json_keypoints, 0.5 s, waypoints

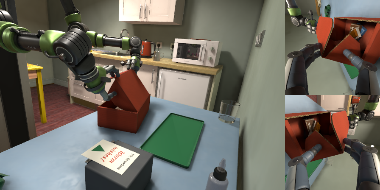R 578 -117 188, 17 93 -32, -9 34 94, 54, tips 0 -37 145, 12 34 146, -12 35 146. L 584 116 188, 12 -94 -32, 12 34 -93, 55, tips 0 37 145, 12 -35 147, -12 -36 146. Base. Camera 807 -713 358, -18 93 -31, 97 21 7
{"right": {"points": [556.9, -228.2, 226.8, 581.3, -129.3, 153.3, 574.5, -103.9, 222.7], "thumb": [0.0, -36.9, 145.4], "index": [11.5, 34.1, 146.4], "middle": [-11.5, 34.7, 146.5]}, "left": {"points": [569.3, 228.4, 227.0, 588.1, 128.3, 153.4, 579.0, 103.1, 223.3], "thumb": [0.0, 36.7, 145.2], "index": [11.5, -34.8, 146.7], "middle": [-11.5, -35.6, 146.4]}, "base": [0.0, 0.0, 0.000]}

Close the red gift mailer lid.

{"right": {"points": [543.9, -222.8, 214.2, 562.5, -132.9, 129.3, 545.1, -100.3, 189.3], "thumb": [0.0, -35.4, 145.9], "index": [11.5, 32.6, 146.2], "middle": [-11.5, 32.1, 146.4]}, "left": {"points": [556.9, 224.7, 215.3, 570.7, 134.4, 129.4, 550.3, 101.8, 191.2], "thumb": [0.0, 35.6, 145.1], "index": [11.5, -34.1, 146.6], "middle": [-11.5, -34.9, 146.3]}, "base": [-0.3, 0.0, 0.000]}
